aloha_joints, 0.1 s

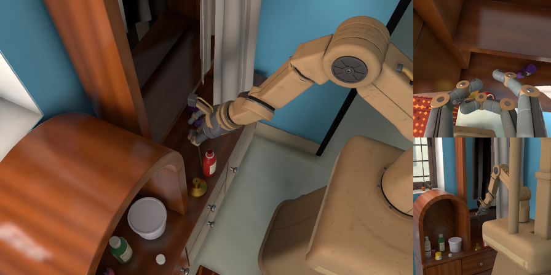R joints 1 52 105 -8 -19 96, 516 3 680, 64 4 -76, 16 -98 8, 0, tips 0 -7 115, 10 21 123, -10 -18 88. Torso joints 276. Camera 293 399 1375, 22 -48 -85, -90 -43 0
[0.026, 0.903, 1.826, -0.132, -0.338, 1.672, 0.00, 0.000, -0.007, 0.115, 0.010, 0.021, 0.123, -0.010, -0.018, 0.088, 0.276]

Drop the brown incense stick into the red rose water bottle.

[0.107, 0.859, 1.883, -0.175, -0.387, 1.742, 0.00, 0.000, -0.006, 0.115, 0.010, 0.021, 0.123, -0.010, -0.017, 0.090, 0.276]
